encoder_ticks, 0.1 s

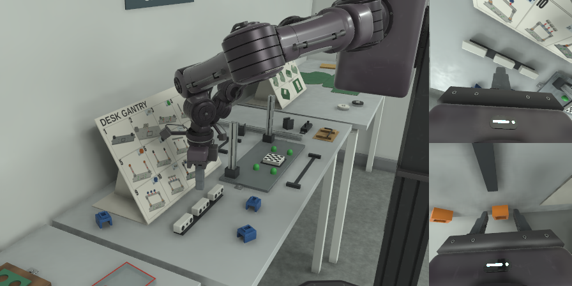R joints 73 9 -125 56 -21 -28 -44, 684 -67 799, 69 2 -73, -3 100 0, 56. L joints 77 69 -102 108 -68 -11 147, 396 327 873, 0 -1 -100, 34 -94 0, 0. Torso joints 796. Base. Camera -75 1174 1399, 42 -82 -39, -89 -46 2
2880,2146,631,2680,1805,1724,1547,56,2924,2836,888,3275,1274,1918,3718,0,796,0,0,2048

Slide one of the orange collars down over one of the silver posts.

2879,2145,631,2676,1804,1727,1547,16,2924,2836,888,3274,1275,1918,3718,0,796,0,0,2048
